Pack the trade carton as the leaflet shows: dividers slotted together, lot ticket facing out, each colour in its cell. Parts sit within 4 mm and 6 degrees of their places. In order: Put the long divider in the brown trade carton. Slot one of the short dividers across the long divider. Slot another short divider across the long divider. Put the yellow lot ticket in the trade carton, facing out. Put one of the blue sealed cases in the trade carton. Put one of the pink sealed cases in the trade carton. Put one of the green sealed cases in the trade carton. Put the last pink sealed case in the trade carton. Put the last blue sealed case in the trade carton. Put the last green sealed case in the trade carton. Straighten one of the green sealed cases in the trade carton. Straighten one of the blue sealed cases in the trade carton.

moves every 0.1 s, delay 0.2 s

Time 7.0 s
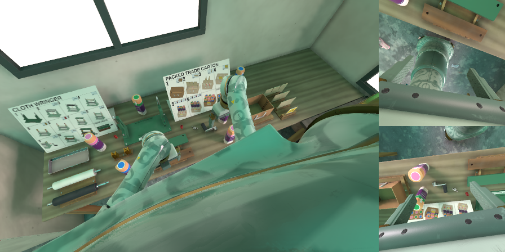C561 R537659347499600500412499452110e549613275 L475672299500600500588500548110e447610233

hold
L498500500
L492501500500503501500
L480503501499507502500e484498505
L466505503498510504500e472495509
L449505504496514506500e461492512
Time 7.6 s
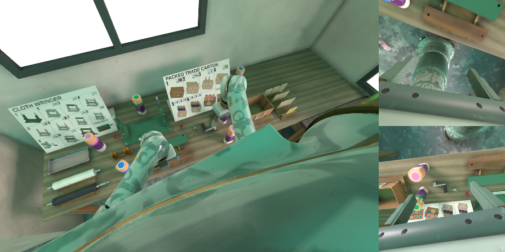C561 R537660347499600500412499452110e548613275 L471673300499600500590501543110e443609233

L433504503494516507500e452488513
L417500502493517507500e444481513
L401492501491517507500e438472512
R500499499 L386482498489515507500e434463511
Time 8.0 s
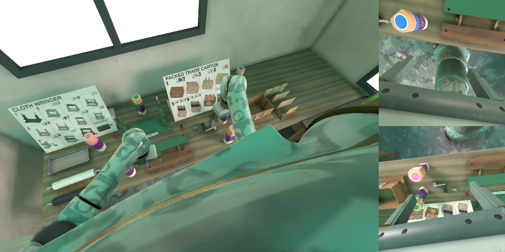C561 R537659347499600500412499452110e548613275 L444675301488599494597513522110e424604239

L377470493488512506500e432454506
L372457486488509505500e434446500
L372444478490505503500e439440491
L378434469492501500500e446437482
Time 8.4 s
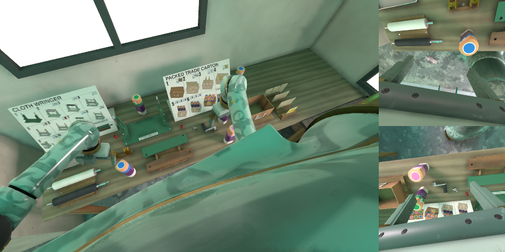C561 R537659347499600500412499452110e549613275 L392663298477595481597524500110e395585241

L389427460495498497500e453436474
L403425453499496494500e462439467
L418427449503494492500e472445461
L435434448507494492500e480452458
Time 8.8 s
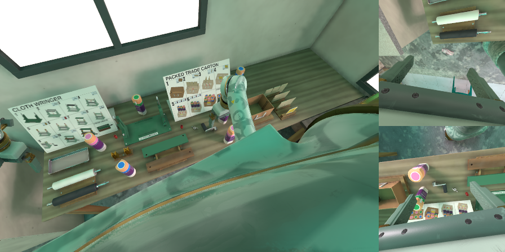C561 R537659347499600500412499452110e549613275 L344633282481595474598520499110e375558230

L450443450510495492500e487461457
L462451454511495493500e493469460
L472461459511496494500e496478466
L481470467510497496500e498484471
